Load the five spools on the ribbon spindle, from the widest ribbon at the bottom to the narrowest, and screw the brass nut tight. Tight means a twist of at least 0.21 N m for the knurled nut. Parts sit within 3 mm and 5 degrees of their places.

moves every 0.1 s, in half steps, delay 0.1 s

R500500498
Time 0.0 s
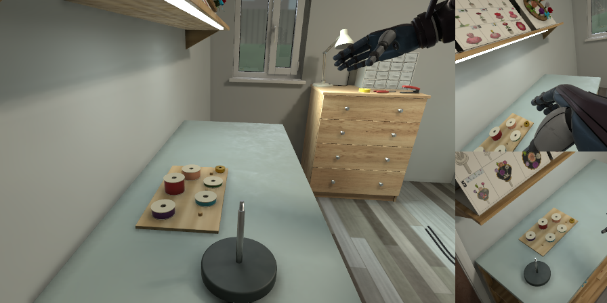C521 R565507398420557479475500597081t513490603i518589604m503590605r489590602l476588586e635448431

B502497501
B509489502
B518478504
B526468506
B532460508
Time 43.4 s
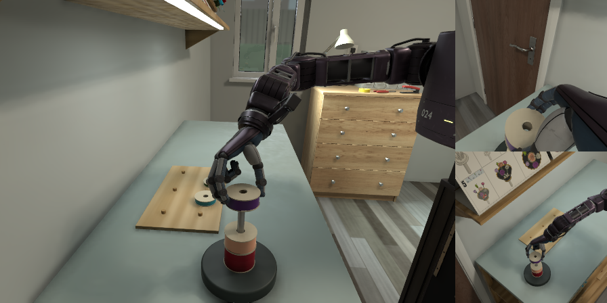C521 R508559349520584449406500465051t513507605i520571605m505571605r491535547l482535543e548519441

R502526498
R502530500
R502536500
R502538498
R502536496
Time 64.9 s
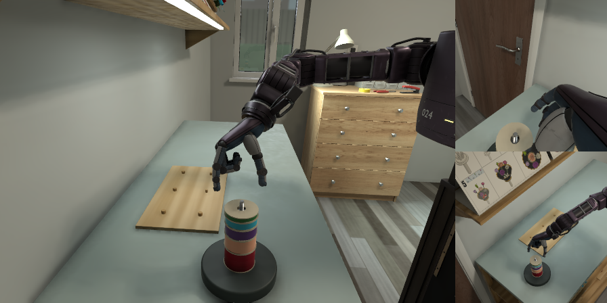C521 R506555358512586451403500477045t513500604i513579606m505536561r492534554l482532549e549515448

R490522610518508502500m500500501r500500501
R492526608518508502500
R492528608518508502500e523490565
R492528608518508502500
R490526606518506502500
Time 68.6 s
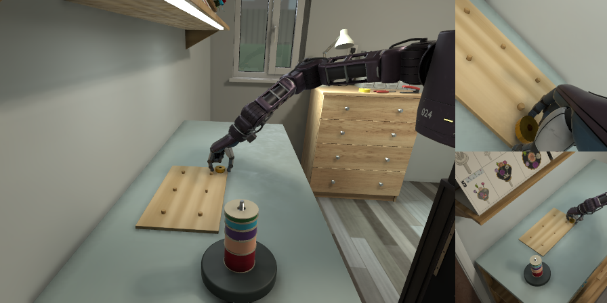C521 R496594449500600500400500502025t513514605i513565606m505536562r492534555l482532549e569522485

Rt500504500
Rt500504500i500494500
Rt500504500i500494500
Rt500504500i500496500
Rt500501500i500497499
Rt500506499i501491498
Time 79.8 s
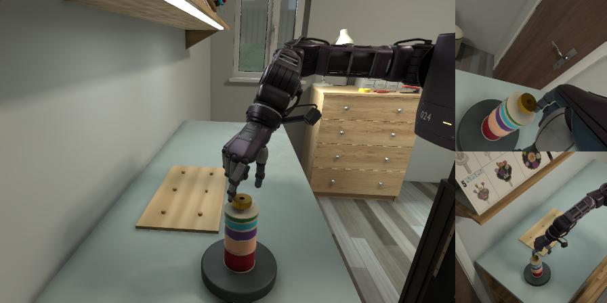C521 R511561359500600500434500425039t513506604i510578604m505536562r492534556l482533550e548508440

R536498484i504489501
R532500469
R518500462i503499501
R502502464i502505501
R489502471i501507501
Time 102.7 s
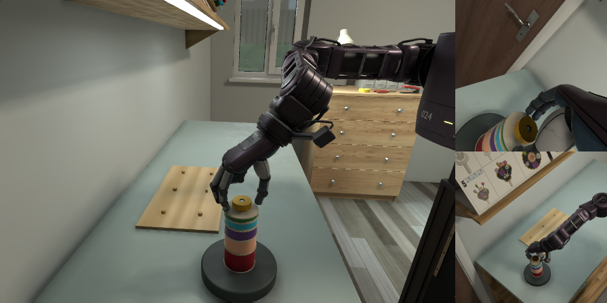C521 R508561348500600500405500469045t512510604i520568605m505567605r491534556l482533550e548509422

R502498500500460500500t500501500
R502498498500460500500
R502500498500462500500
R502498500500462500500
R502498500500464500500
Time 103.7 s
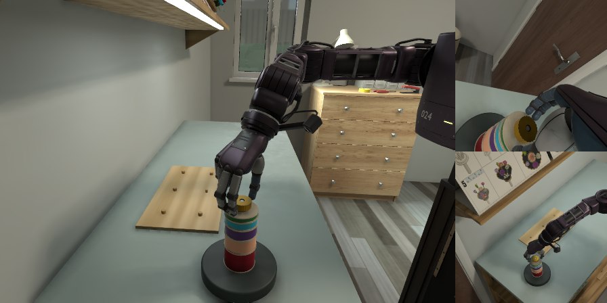C521 R508561348499600500435500424044t513511604i520568605m505568605r491534556l482533550e548511429

hold
Rt500512500i500488500m500488500
R504500498
Rt500511500i500488500m500489500
Rt500502499i500498499m500500499
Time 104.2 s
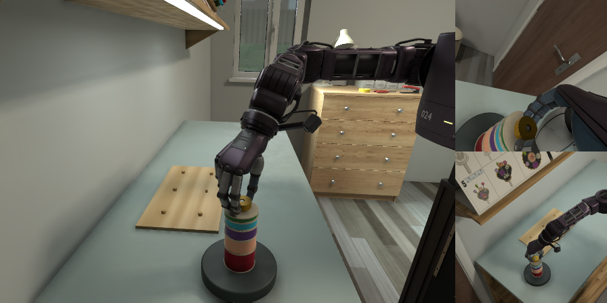C521 R508561348499600500435500424027t512519605i520559606m505558606r491534556l482533550e548511429

R504498498500506500500t501512497i499494498m500496498r500500498l500500498
R504500498500518500500t503523493i498489496m500491496
R502498498498526500500t503526491i498486496m499488495r500500497l501500498
R502498498500528500500t504526490i498484495m499486495l501501498
R502498498500528500500t505526490r500500498
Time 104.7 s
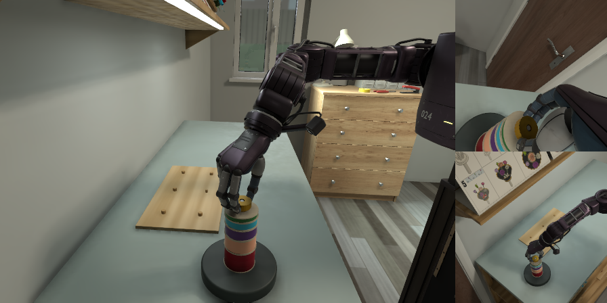C521 R508561348500600500424500434024t510521604i520558605m505558605r491534553l482533548e548510428

R502498498500530500500t507526490r500500498l500500498
R502498500500530500500r500500498l500500498
R502498500500530500500
R502498500500528500500t511526491i498486496r500500498l500501498
R502498500500528500500t513527490m499485494r500501498
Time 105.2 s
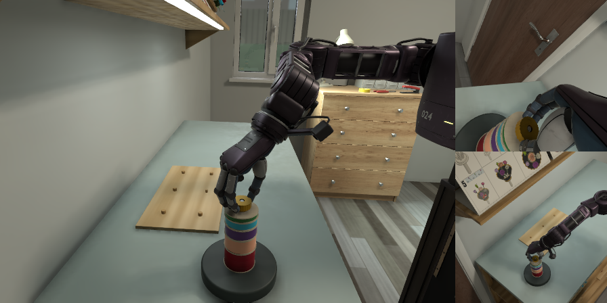C521 R508561348500600500411500455023t506522603i521556605m505558605r492534550l482534545e548509424

R502498502500530500500
R502498500500530500500
R502498498500524500500t514527490m500486495r500501498l500500499
hold
Rt515527490i496486495m500487495
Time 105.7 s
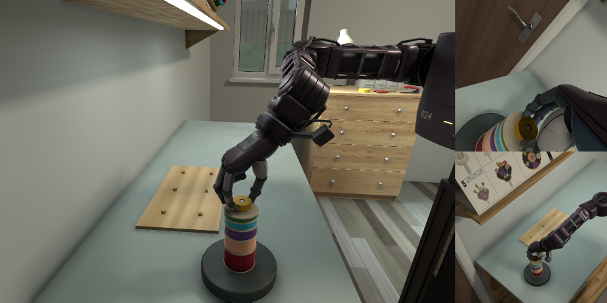C521 R508561349500600500404500473022t507522604i522556605m505557605r492535547l482535543e548508421

hold
Rt516527489i496485495r500501500
Rt513521493i497489496m500490496
R504498498502500500500t505507499i499496499m500497499
R504498498502498500500t500499500i500501500m500501500r500499500
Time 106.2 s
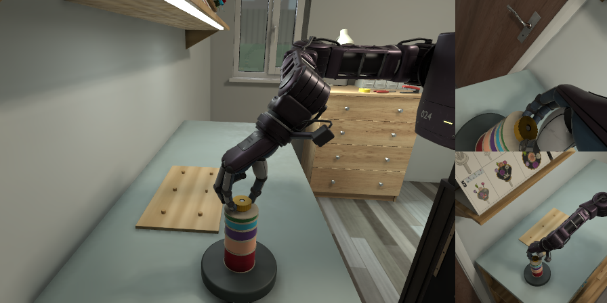C521 R508561349500600500404500473023t507521604i521557605m505557605r492536547l481535543e548508420

R502498498500494500500t500497500i500503500m500503500
R502498498500494500500t501495500i500505500m500504500
Rt504486500i500514500m500514500r500498502l500500501
Rt505488500i499511500m500512500r500499505l501498505
Rt504493501m500507500l500499504
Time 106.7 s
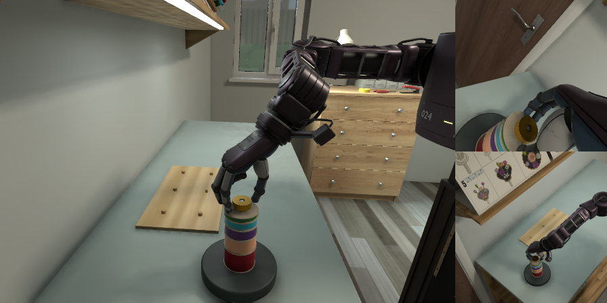C521 R508561348500600500405500470048t509509604i521569605m505570605r492533549l482534545e548508421

Rr500500503l500499502
Rt501500500i499500500r500500502l500500501
R504500500500498502500t501491500i499510500m501509500l501500501
R504500500500496500500r500500502
R502500500500494500500l500500501
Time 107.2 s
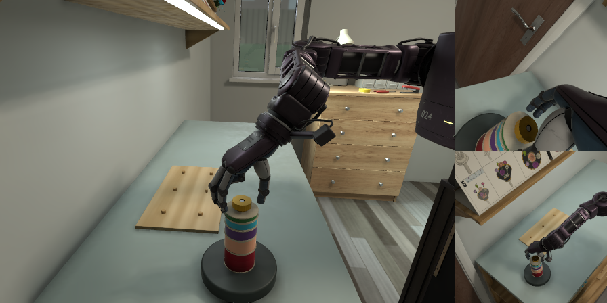C521 R508561348500600500405500469064t512501605i520578606m505578605r492534553l482533548e548508421

R502498498500492500500i500502500m500503500r500500502l500500501
R502494498l500500501
R502484500l500500501
R506468505498498500500l500500501e498494514
R511452513494498497500e497482526
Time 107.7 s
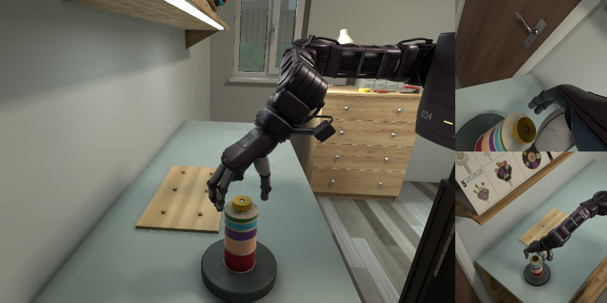C521 R508558349500600500406500465070t512498604i520580605m505580605r492534555l482533549e548507423

R524452535487498494500e495484560
R541468563475496489500
R555490585467496486500
R558498595464494484500
R558498593464494484500
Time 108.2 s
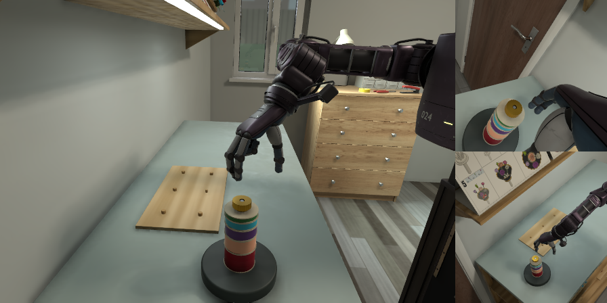C521 R518552364508597479408499462070t512498604i520580605m505581605r492534555l482533550e549508449

R559500587464494484500
R550500570469496486500
R539500551479496490500
R523502529489498493500
R511502511494498495500
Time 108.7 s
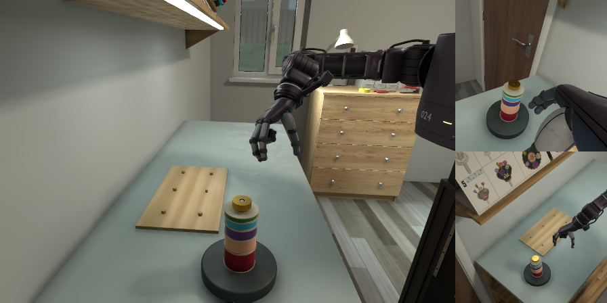C521 R529551379518589458409499459070t512498604i520580605m505581605r492534555l482533550e559515473

hold
hold
hold
hold
hold
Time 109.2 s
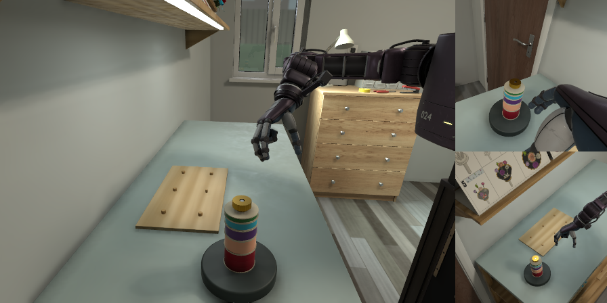C521 R529551380519588457409500458070t512498604i520580605m505581605r492534555l482533550e559515474

hold
hold
hold
hold
hold
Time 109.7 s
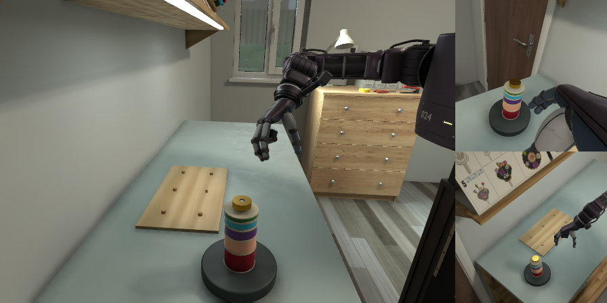C521 R529551380519588457409500459070t512498604i520580605m505581605r492534555l482533550e559515474

done
